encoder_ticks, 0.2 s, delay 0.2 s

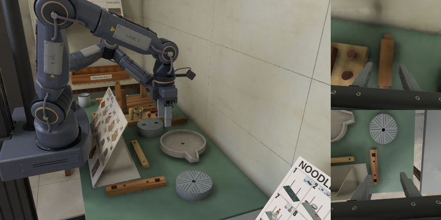R joints 20 10 11 104 -24 65 2, 401 -328 325, 0 0 -100, 0 -100 0, 58. L joints 30 72 38 83 -110 41 70, 643 214 58, 50 3 -87, 7 -100 0, 55. Torso joints 585. Base. Camera 119 -1108 726, 31 86 -41, 94 -34 1
2270,2162,2172,3233,1773,2782,2065,58,2386,2864,2482,2995,794,2512,2842,55,585,0,0,2048

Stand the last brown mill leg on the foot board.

2270,2162,2172,3233,1772,2782,2066,58,2385,2872,2479,2984,793,2508,2837,55,585,0,0,2048
